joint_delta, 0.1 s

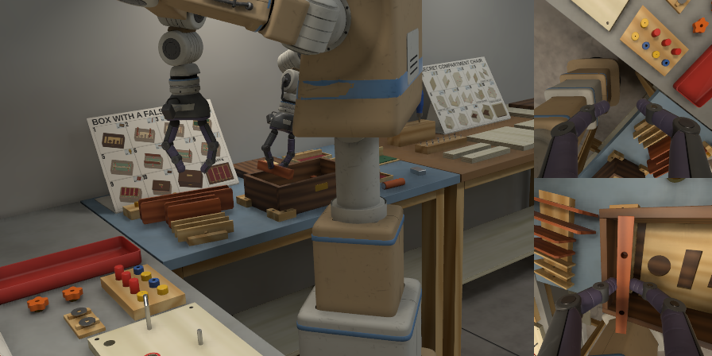R joints 86 61 -123 131 -38 -27 -89, 289 -260 942, 22 28 -93, -57 -74 -36, 11, tips 0 -13 145, 0 14 146. L joints 115 36 -113 134 -71 9 7, 289 239 1075, 0 0 -100, 100 3 0, 34, tips 0 26 146, 0 -25 147. Torso joints 633. Base. Camera -277 1333 1381, 34 -90 -27, -94 -33 -7

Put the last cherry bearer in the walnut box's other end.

R495499500496505499496489t500513495i500479490 L500500500499500500499499i500500500 B500500500
